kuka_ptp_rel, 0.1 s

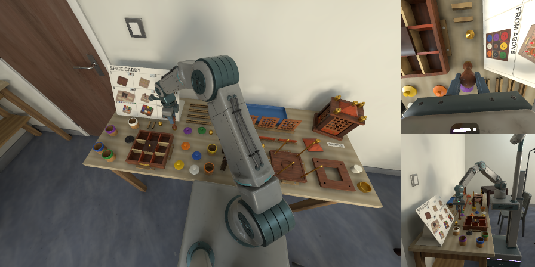R joints -34 49 15 84 -15 49 -38, 497 407 91, 1 0 -100, 100 2 1, 32. Torso joints 559. Base. Head 9 56. Camera -7 161 738, 55 9 -83, 16 -99 0

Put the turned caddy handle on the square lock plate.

GRIP(22.7)
